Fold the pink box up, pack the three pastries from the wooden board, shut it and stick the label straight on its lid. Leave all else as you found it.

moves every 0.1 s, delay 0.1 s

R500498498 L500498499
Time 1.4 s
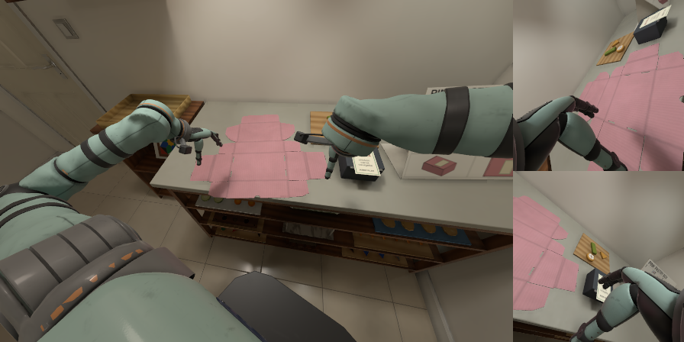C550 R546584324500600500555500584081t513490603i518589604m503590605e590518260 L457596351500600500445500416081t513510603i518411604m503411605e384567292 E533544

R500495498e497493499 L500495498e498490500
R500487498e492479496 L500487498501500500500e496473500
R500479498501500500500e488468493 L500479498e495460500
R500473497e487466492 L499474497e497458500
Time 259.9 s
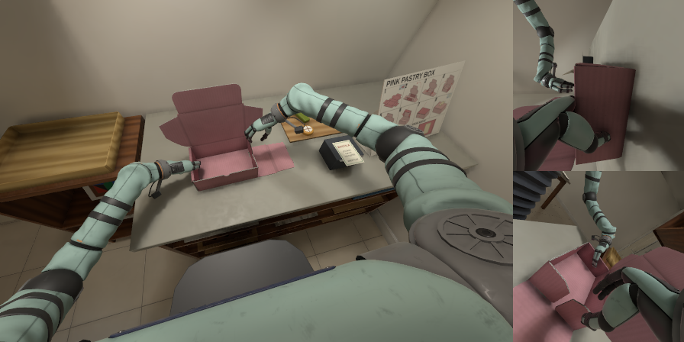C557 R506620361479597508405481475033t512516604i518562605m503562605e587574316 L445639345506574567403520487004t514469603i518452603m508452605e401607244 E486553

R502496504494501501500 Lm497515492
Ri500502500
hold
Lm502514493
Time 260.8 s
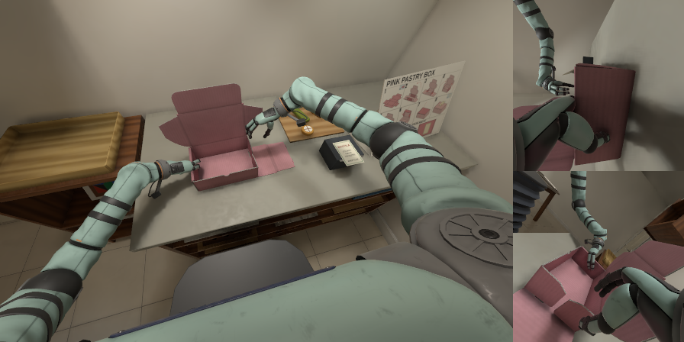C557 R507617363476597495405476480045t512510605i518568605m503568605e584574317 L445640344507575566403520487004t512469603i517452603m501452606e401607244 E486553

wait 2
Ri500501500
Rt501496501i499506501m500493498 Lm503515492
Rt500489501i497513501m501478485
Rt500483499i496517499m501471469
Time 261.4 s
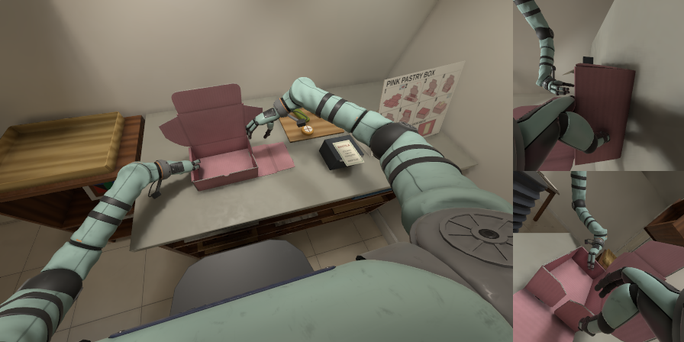C557 R507617363476597495405476480048t513508605i517572606m503563604e585574317 L445639344507575566403520487004t513468603i517452603m504452606e401607244 E486553

Rt500484498i496514498m502478465 L500501499
Rm501491474
hold
Lt503473486i500510496m499516491
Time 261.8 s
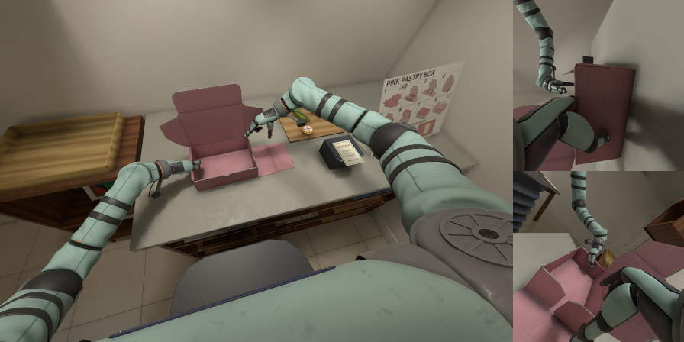C557 R507617363476597495405476480059t512490603i513587604m505537566e585574317 L445639345507575566403520487004t513469603i517452603m505452606e401607244 E486553

R499498499m500500498
R501499499t500501500i500501500
R505500501
R509502502t500503501i500499500
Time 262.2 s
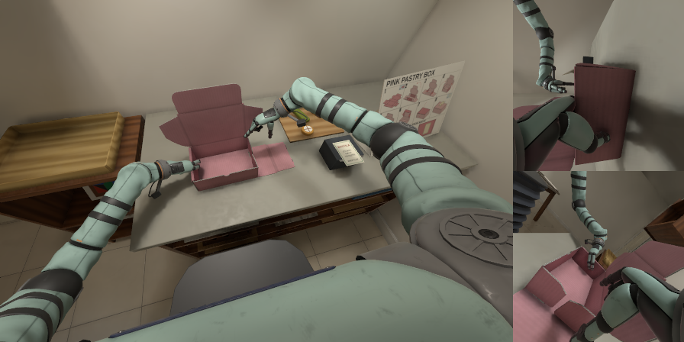C557 R507617363476597495405476480060t512490603i513587604m505537563e585574317 L445640345507575566403520487004t513469603i518452603m503452606e401607244 E486553

R513503503i500498501
R515504504t500505501i500497501
R516504504t500505501i500494501
R516505504t500512502i500487502m500500498
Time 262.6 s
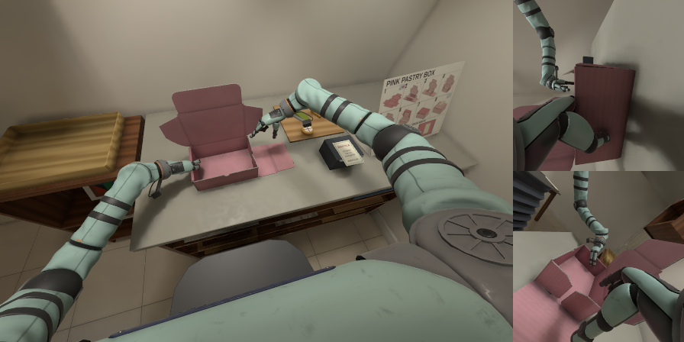C557 R513620365476597495405475480054t513495605i513585605m505537563e586575316 L445640345507575566403520487004t512469603i518452603m503452606e401607244 E486553

R516505504t500502499i500497499m500500499
R516504504t500502496i500498494m500500501
R516504504t500500494m500500501
R516504504t500502494i500498494
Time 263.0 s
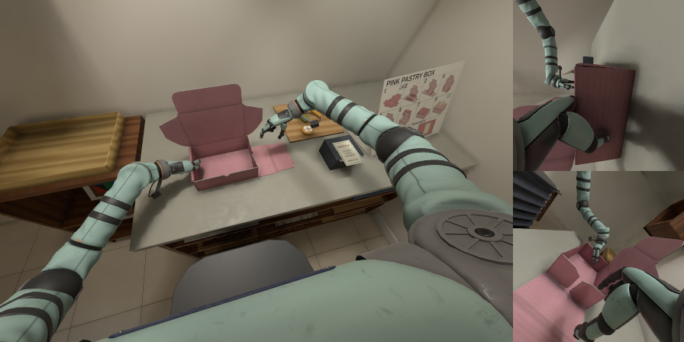C557 R521622367476597495405475480044t513501603i513577603m505537562e588575315 L445640345507575566403520487004t512469603i518452603m503452606e401607244 E486553

R516504504t500504495i500498497
R516504504t500509499i500491499m500500499
R515504504t500501498i500499498m500499500
R515505504t500503494i500498494m500500501e499497502
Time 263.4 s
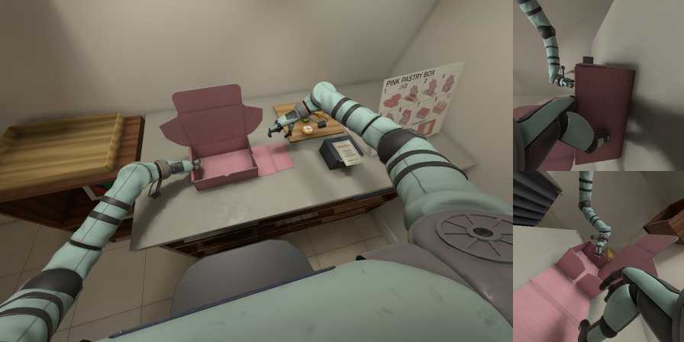C557 R528625369476597495405475480035t513507598i513571599m505537562e589576314 L445640345507575566403520487004t512469603i518452603m503452606e401607244 E486553

R515506504t500501494i500500494m500500501e498499501
R514509504t500502495i500497495e495505500
R511516502500500499500t500503498i500499500e491510500
R506522501t500506500i500493498m500500498e486514500
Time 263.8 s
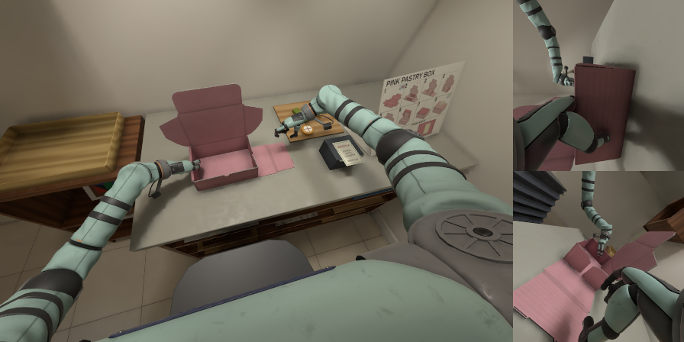C557 R534629371476597495405475480032t513509592i513569592m505537563e588576314 L445639345507575566403520487004t512469603i518452603m503452606e401607245 E486553

R503528500t500499500i500499499m500500499e481515500
R502530500t500502500i500498500
R501528500t500499499i500503500m500500501 Li499509497m502516490
R500520499
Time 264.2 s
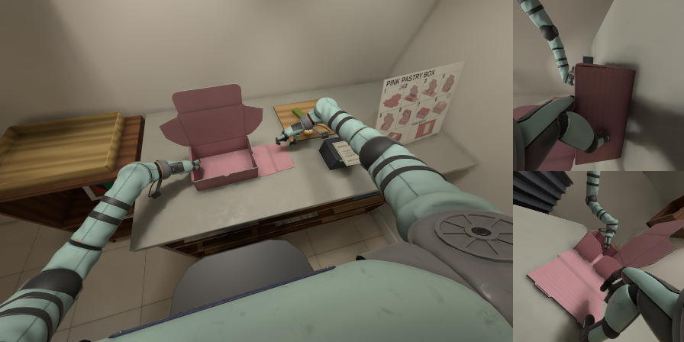C557 R536642372476597494405475480028t513511592i513567592m505537562e581582314 L445640345507575566403520487004t512469603i518452603m503452606e401607244 E486553

R500508499t500499499
hold
hold
hold
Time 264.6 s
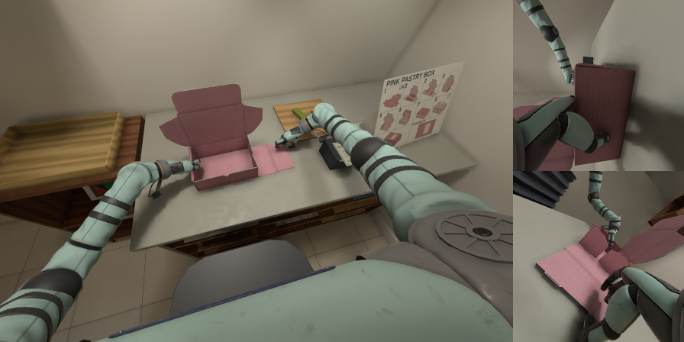C557 R536646372476597494405476480030t513511591i513569591m505537563e576584315 L445640344507575566403520487004t512469603i517452604m501453605e401607245 E486553

hold
hold
R499497498
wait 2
R500504494500502500500
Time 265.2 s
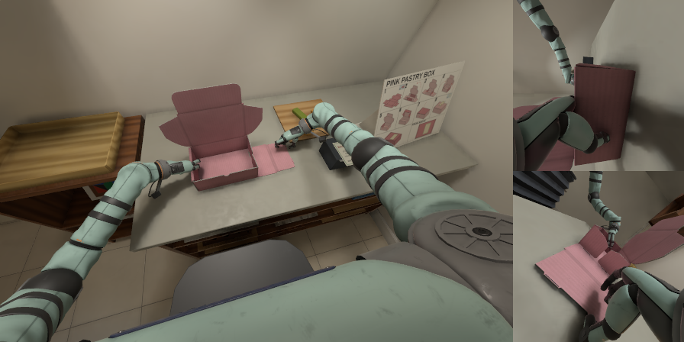C557 R536646372477597495405476480030t513511591i513569591m505537563e577584315 L445640344507575566403520488004t512469603i517452604m501453605e401607245 E486553

R500508489501504501500
R497504491
R493500495 Li500509496m503517489
R489500496
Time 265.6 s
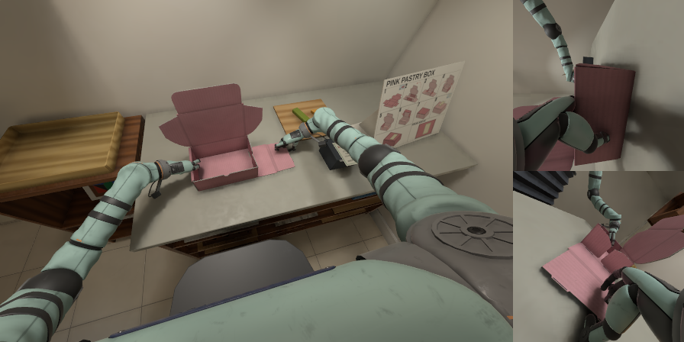C557 R535648369476597496405476483030t513511591i513569591m505537563e582587311 L445640345507575566403520488004t512469603i517452604m501453605e401607245 E486553

R488500495
R490500496
hold
R495497498499500501500t501503499 Li500507497m499516490
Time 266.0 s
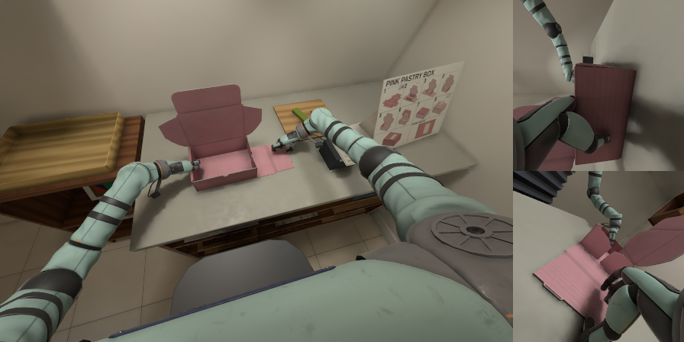C557 R532648369477597497404476483033t512508591i513569591m505537563e582587311 L444640345507575566403520487004t512470604i517453603m505453605e401607245 E486553

R495493498t501504499
R495488498t501505499
R494483497t501506498
R491481496
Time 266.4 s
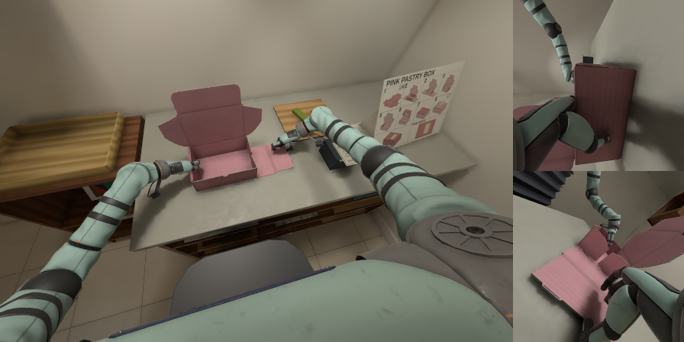C557 R532645368476597496404476483033t513507592i513569591m505537563e584586311 L444639344507575566403520487004t513470604i517453603m505453605e401607244 E486553

R489481496t501506498
R486481495
R484483495t500505498
R488491496
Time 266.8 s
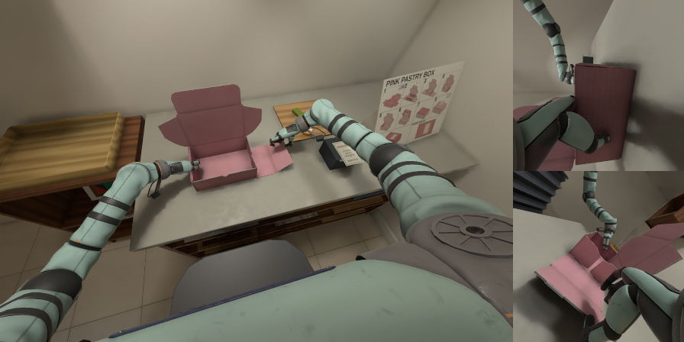C557 R529637368476597496404476483030t513510591i513569591m505537563e588584311 L444639345507575566403520487004t513470604i517453603m505453605e401607244 E486553

Rt500503499
hold
hold
Rt500500499
